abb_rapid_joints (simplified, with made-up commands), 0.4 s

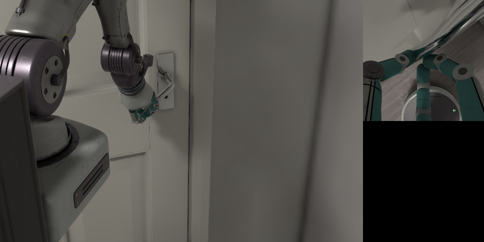R joints -3 67 99 -19 125, 550 29 965, 54 3 -84, -43 -85 -30, 6, tips 0 -16 123, 6 3 122, -6 3 121. Torso joints 831. Camera -547 -430 1619, 82 28 -49, 32 -95 0
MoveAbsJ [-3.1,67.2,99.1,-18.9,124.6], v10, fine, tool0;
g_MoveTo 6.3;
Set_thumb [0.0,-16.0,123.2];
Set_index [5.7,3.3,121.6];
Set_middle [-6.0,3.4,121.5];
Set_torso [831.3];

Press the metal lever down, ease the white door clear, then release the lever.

MoveAbsJ [-2.1,66.5,101.8,-20.1,126.9], v30, fine, tool0;
g_MoveTo 0.0;
Set_thumb [0.0,-12.6,122.1];
Set_index [3.7,2.3,120.9];
Set_middle [-4.7,2.3,121.4];
